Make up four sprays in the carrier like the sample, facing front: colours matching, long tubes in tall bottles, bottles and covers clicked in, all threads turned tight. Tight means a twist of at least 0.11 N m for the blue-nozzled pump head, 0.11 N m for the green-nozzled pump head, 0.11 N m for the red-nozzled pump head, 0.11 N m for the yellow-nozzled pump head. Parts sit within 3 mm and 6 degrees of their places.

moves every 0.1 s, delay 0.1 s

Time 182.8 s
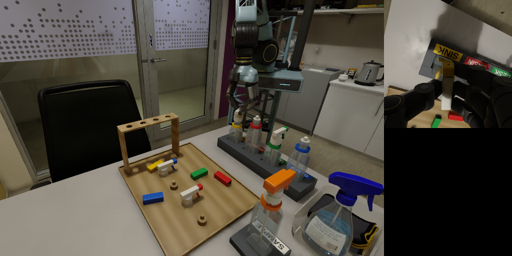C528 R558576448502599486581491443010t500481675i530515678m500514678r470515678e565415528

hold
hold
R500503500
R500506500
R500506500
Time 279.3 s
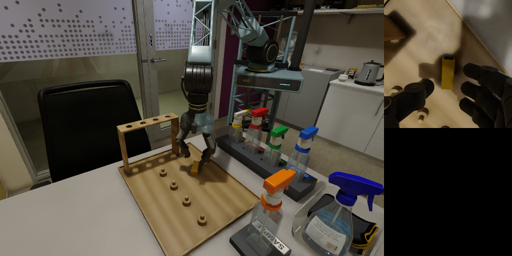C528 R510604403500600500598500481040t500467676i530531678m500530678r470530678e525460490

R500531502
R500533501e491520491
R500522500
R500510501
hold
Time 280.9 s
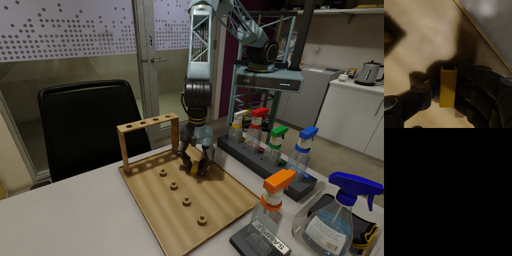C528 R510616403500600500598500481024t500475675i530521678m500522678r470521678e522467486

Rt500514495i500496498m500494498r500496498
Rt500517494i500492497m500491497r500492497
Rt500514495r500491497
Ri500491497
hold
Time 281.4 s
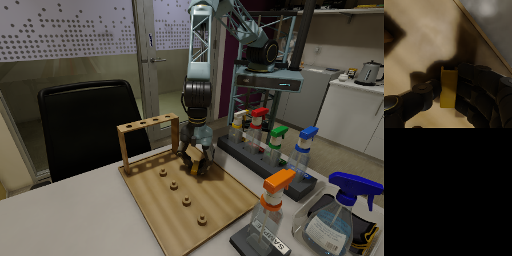C528 R510616403500600500598500481019t500479674i530522677m500522677r470521677e522467486

Ri500492498
hold
R500497500
R501480501500501500500
R503461502500502500500
R508446506500504500500
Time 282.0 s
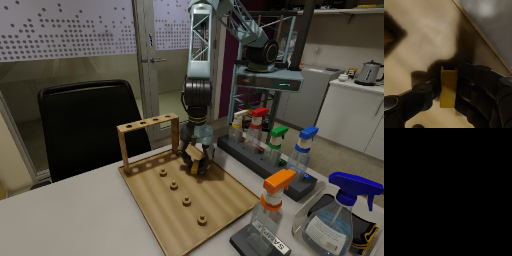C528 R510611403500600500598500480019t500479674i530522677m500521677r470521677e524462489

R515441511500507499500
R524442516501511499500
R531447521501514499500
R538453525501517500500
R541458529501519500500
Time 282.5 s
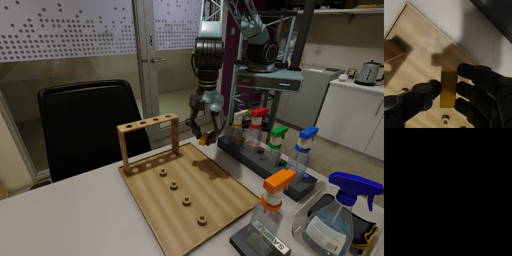C528 R521582411500600499593500463019t500479674i530522677m500521677r470521677e539438502

R544463531501521499500
R545469532501521499500
R540478529501519499500
R535485525501516499500
R533492523501516499500e526484516
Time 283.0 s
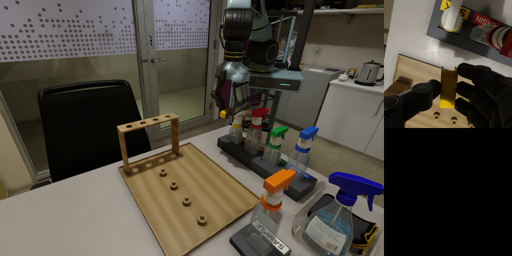C528 R543566427499600499574500433019t500479674i530522677m500521677r470521677e560420515

R533496523501516499500
R529503520501513499500
R522509514500510499500
R511508508
hold
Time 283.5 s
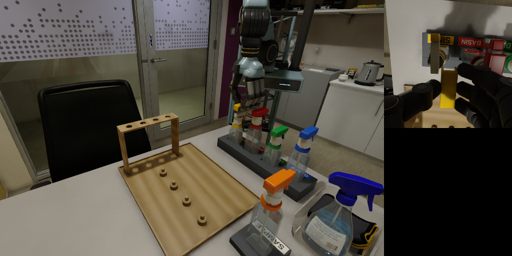C528 R557567437500600500557500418019t500479674i530522677m500521677r470521677e569416519

R500500500501500500500
hold
hold
R499504511495499497500
R498508520490498494500e501493523
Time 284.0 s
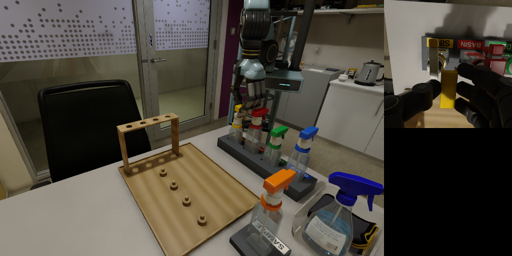C528 R557567437500600500557500418019t500479674i530522677m500521677r470521677e569416520

R497508526488498493500e502492527
R497508523488498494500e500494525
R497509516488499493500e492498520
R497509508489500493500e484502515
R498508502493500495500e485504507
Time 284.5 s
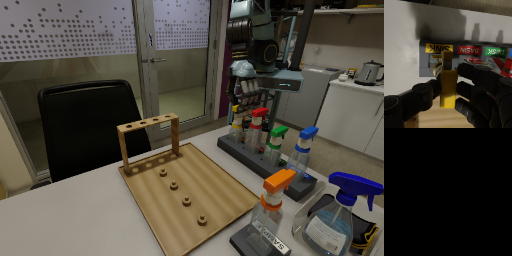C528 R556571447513597479558476422019t500479674i530522677m500521677r470521677e566414531

R500507501e490503501
R502503498e496502497
R503501496501500501500e500500496
R503500496504500503500e508499490
R503500496508500505500e514498484
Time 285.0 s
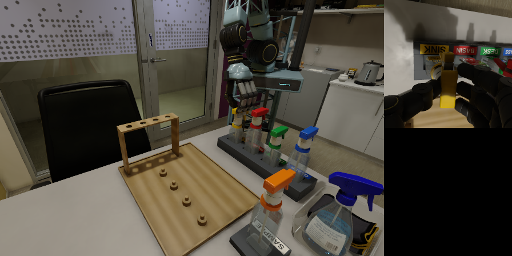C528 R556574447515596476557472423019t500479674i530521677m500521677r470521677e565415530

R503500496510500506500e516499481
R503500496511500508500e514500480
R503501496511500509500e511502480
R502502498508501506500
R500502500
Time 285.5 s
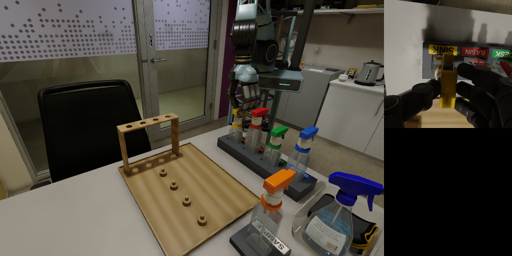C528 R557574445503600493560493420019t500479674i530521677m500521677r470521677e571415521

hold
R500501501
hold
hold
hold
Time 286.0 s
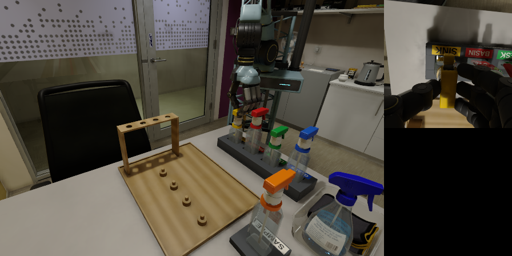C528 R557575446502600495559495419019t500479674i530521677m500521677r470521677e571415520

hold
R500503500t500516494i500490496m500490497r500490497
R500506501t500525489i500485494m500485495r500485495
R500509501t500527488i500484494
R501511501m500484494r500484494
R500511500
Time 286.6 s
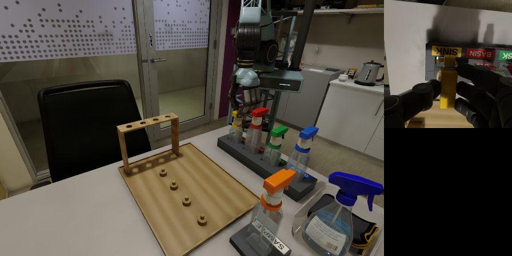C528 R557577446502600495559495419018t500479674i530521677m500521677r470520677e569416518

R500513500t500528487i500486495m500485495r500485495
R500514500
R500513500
R500508500
R500504500
R500501500
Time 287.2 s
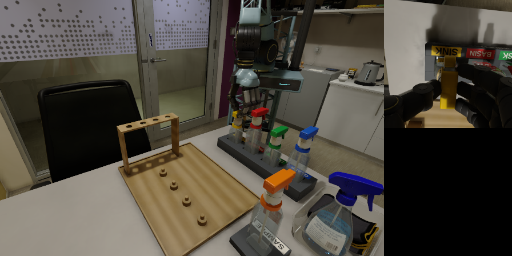C528 R557577446502600494559494419018t500480674i530521677m500521677r470521677e569416519

R500500500
R500500500
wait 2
R500499500t500514495i500492498m500492498r500492498
R500498500t500500499i500499500m500499500r500499500
Rt500499500i500501500m500501500r500501500
hold
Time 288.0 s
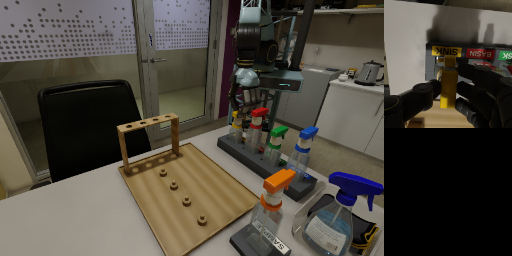C528 R557577446502600495559495419020t500478675i530522677m500522678r470522678e570416519

Rt500500499i500501500m500501500r500501500
R500499500i500501500m500501500
R500496500t500497499i500503499m500503499r500503499
R500493500t500497500
R500489500i500502500m500502500
R500488500t500497501
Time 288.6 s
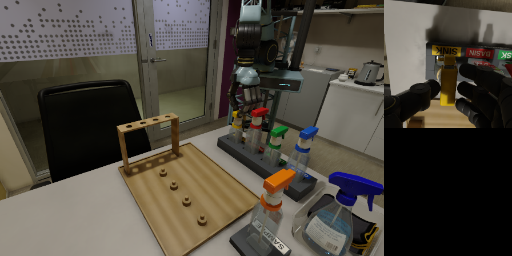C528 R557575446502600495559495419027t500475674i530526677m500525677r470525677e571415521

R500491500t500497501i500501501m500501501r500502501
Rm500501501
Rt500497501i500501501
Rm500501500
R500497501t500496501i500502500m500502500r500502500
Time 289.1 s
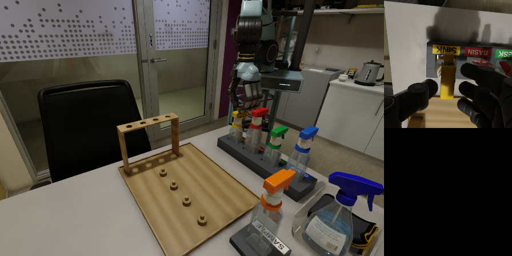C528 R557572446502600495559495419031t500472675i530527678m500527678r470527678e573414522

R501481501t500494501i500505500m500506500r500506500
R502463501t500498500i500502500m500502500r500502500
R508453505t500496500i500504500m500504500r500504500
R513453508t500494500i500506500m500506500r500506500
R514462509t500490500i500509500m500509500r500509500
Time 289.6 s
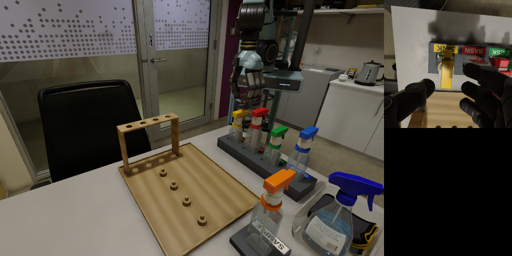C528 R559556447501600494559495419040t500467676i530531678m500531678r470531678e587408534

R513473508t500491500i500509500m500508500r500508500
R507487505
Ri500503500
hold
Rr500501500
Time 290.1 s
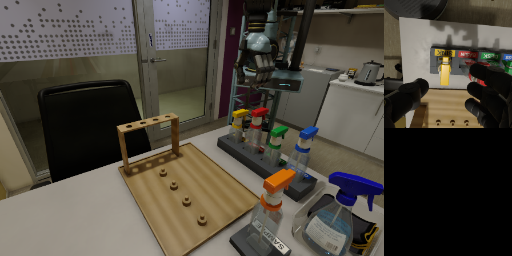C528 R563547450501600495559495419058t500458676i530540678m500540678r470540678e595407540

hold
hold
hold
hold
hold
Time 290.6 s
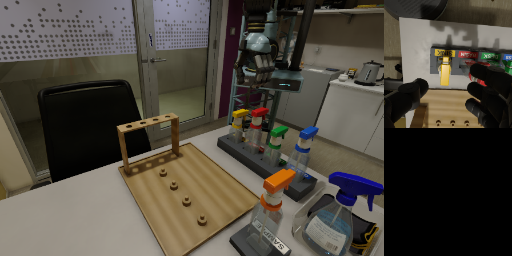C528 R563547450502600495559495419059t500458676i530540678m500540678r470540678e595407540

hold
hold
hold
hold
hold
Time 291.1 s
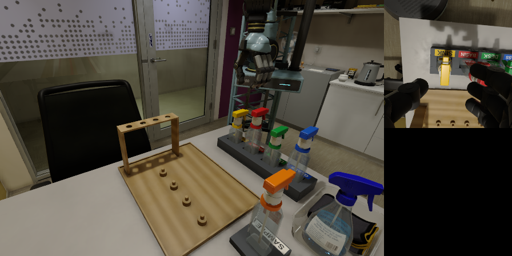C528 R563547450502600495559495419059t500458676i530540678m500540678r470540678e595407540

done
